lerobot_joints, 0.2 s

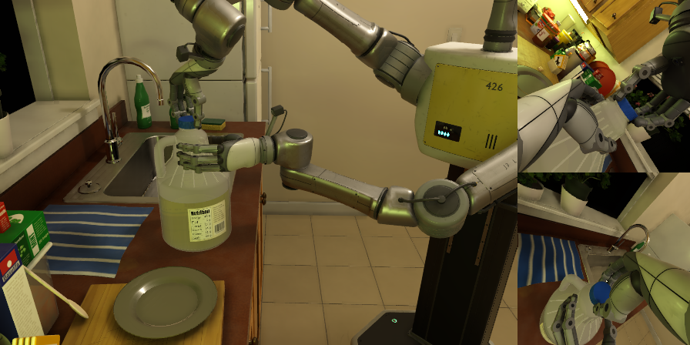R joints 123 59 -126 71 -82 93 -69, 673 -389 298, 0 0 -100, 0 -100 0, 39, tips 14 22 134, 25 78 135, 6 78 136, -11 72 131. L joints 62 -13 -59 62 -38 -48 172, 667 -383 241, 41 -91 0, -91 -41 -1, 73, tips 12 -9 134, 26 -96 136, 8 -99 135, -10 -102 131. Torso joints 757. Camera 1151 361 576, -61 -67 -42, -74 68 -1
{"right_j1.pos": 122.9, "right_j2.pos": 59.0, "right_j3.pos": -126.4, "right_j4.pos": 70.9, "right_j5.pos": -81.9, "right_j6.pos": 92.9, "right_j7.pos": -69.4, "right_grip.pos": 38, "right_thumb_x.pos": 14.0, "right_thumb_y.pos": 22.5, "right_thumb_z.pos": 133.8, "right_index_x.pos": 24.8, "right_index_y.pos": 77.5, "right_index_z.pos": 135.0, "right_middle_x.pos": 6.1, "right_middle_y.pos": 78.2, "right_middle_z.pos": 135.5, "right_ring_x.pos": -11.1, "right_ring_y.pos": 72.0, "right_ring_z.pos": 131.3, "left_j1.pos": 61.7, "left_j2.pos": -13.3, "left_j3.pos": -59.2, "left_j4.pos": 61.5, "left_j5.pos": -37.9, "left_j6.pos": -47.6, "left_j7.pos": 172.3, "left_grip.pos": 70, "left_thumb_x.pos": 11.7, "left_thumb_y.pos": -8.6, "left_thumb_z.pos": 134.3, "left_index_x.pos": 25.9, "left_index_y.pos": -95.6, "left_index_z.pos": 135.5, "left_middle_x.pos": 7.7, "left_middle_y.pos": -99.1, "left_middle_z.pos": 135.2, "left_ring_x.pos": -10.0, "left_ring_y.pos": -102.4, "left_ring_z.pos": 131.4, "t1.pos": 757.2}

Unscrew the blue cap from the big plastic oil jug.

{"right_j1.pos": 123.0, "right_j2.pos": 59.5, "right_j3.pos": -126.4, "right_j4.pos": 71.5, "right_j5.pos": -82.2, "right_j6.pos": 92.6, "right_j7.pos": -69.7, "right_grip.pos": 23, "right_thumb_x.pos": 18.0, "right_thumb_y.pos": 64.5, "right_thumb_z.pos": 118.8, "right_index_x.pos": 22.2, "right_index_y.pos": 52.4, "right_index_z.pos": 127.1, "right_middle_x.pos": 6.2, "right_middle_y.pos": 64.3, "right_middle_z.pos": 130.8, "right_ring_x.pos": -11.1, "right_ring_y.pos": 71.9, "right_ring_z.pos": 131.4, "left_j1.pos": 61.5, "left_j2.pos": -13.4, "left_j3.pos": -59.3, "left_j4.pos": 61.6, "left_j5.pos": -37.5, "left_j6.pos": -47.5, "left_j7.pos": 172.1, "left_grip.pos": 56, "left_thumb_x.pos": 16.7, "left_thumb_y.pos": -53.7, "left_thumb_z.pos": 124.3, "left_index_x.pos": 23.0, "left_index_y.pos": -67.7, "left_index_z.pos": 132.6, "left_middle_x.pos": 6.6, "left_middle_y.pos": -83.1, "left_middle_z.pos": 133.5, "left_ring_x.pos": -11.2, "left_ring_y.pos": -96.1, "left_ring_z.pos": 132.0, "t1.pos": 756.7}
